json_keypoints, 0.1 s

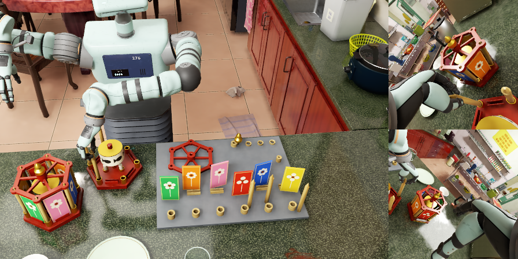R 387 -340 354, 0 0 -100, 100 0 0, 81, tips 13 -10 103, 18 89 104, 3 90 105. L 514 -115 175, -10 7 -99, -84 53 12, 6, tips 14 -29 104, 19 -48 103, 4 -49 101. Base. Camera 1349 159 1036, -73 6 -68, 8 100 0
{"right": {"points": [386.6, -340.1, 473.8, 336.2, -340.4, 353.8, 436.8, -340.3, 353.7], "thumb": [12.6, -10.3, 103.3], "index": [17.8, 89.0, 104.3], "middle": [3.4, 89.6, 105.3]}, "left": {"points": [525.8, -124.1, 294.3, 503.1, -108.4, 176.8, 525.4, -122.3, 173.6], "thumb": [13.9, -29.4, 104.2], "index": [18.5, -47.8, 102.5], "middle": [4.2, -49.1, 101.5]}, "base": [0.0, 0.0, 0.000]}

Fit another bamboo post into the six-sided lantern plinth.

{"right": {"points": [386.8, -340.0, 473.8, 336.3, -340.3, 353.9, 436.9, -340.2, 353.7]}, "left": {"points": [526.2, -124.2, 291.0, 506.2, -110.2, 173.0, 523.0, -120.7, 170.6], "thumb": [13.8, -38.7, 101.3], "index": [17.8, -43.5, 101.0], "middle": [4.3, -44.1, 98.8]}, "base": [0.2, 0.0, 0.000]}
